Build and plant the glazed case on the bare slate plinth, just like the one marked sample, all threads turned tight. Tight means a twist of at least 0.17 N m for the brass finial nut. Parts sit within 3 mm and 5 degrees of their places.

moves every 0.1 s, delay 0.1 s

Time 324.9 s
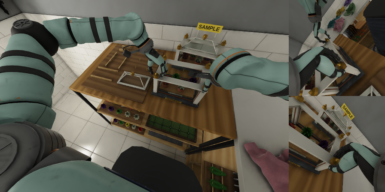C556 R560584317500600500556500583027t513519605i518560605m504559605e612545262 L510583338500600500408500540029t513481604i520440605m505440605e422530323 E520547

Lt500494499i500502500m500503499
Lt501486497i499507499m500508498
L500498498t500502500i500500501m500499500
R500496499 L500497498
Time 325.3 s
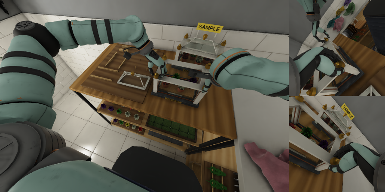C556 R560584317500600500556500583027t513519605i518560605m504559605e612545262 L510584338500600500408500540019t513476604i520443604m505445604e423531323 E520547

R500488499500499500500e499499501 L501489499501499500500t500506501m501495502
R500480500500497500500t500497500i500503500m500503500 L501480500501497500500t500506501i500497500m500496501
R502476502500492500500t500496500i500504500m500504500 L501480502500491500500t500505501i500496500m500496501
R503474506501487500500m500504500 L502484504500486500500t500504500
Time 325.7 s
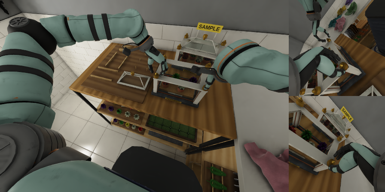C556 R560578318500600500553500585030t513518605i518561605m504561605e612543262 L510579339500600500407500536030t513482605i520440606m505439605e422529323 E520547

R504479508500484500500 L503488505500483500500t500502500m500498500e499485496
R504484508500482500500 L503491506500482500500e500487495
R504488508501482500500 L503494506500482500500e500491498
R505490509501482500500 L503496506500482500500e501491498
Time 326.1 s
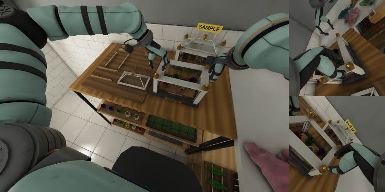C556 R562570322500600500530500595035t512515605i518563605m504564605e615545260 L511574342500600500401500511036t513485605i520437606m505437606e421523321 E520547

R504491508500482500500 L502496506500482500500e501489497
R504491508500482499500 L502496505500482500500
R504491508500482499500 L503497505501482500500
R504492508500482500500e497514502 L503498506501482500500
